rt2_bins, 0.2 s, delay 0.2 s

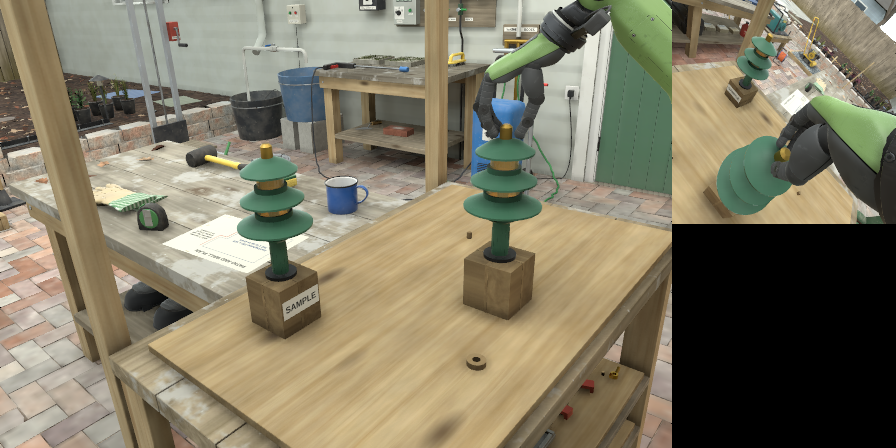R 716 3 317, 4 -1 -100, 94 34 3, 22, tips 15 29 124, 22 65 125, 3 66 125, -12 65 122. Base. Camera 318 775 546, 65 -65 -40, -73 -68 -7

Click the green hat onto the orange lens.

0 128 128 134 128 131 126 186 128 125 129 127 130 128 128 131 128 128 131 128 128 128 128
